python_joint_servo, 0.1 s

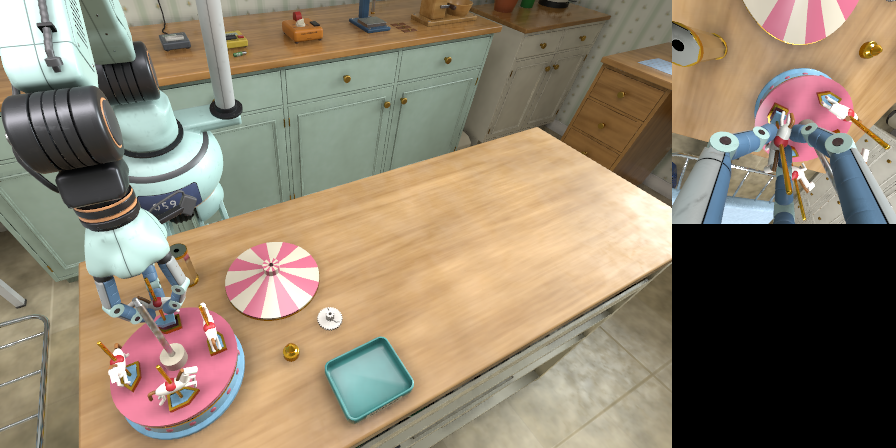R joints 4 16 101 1 43 -4, 504 -32 114, 17 -1 -99, 99 0 17, 14, tips 0 -17 147, 12 7 146, -13 8 146. Torso joints 225. Base. Camera 842 59 548, -62 33 -71, 45 89 3
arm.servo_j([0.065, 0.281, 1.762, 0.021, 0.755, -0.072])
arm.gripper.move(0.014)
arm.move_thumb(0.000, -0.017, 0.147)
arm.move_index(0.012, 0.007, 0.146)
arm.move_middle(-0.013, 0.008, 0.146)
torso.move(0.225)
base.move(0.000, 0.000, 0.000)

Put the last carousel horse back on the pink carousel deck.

arm.servo_j([0.068, 0.284, 1.757, 0.029, 0.761, -0.080])
arm.gripper.move(0.000)
arm.move_thumb(0.000, -0.008, 0.144)
arm.move_index(0.008, 0.000, 0.143)
arm.move_middle(-0.011, 0.003, 0.144)
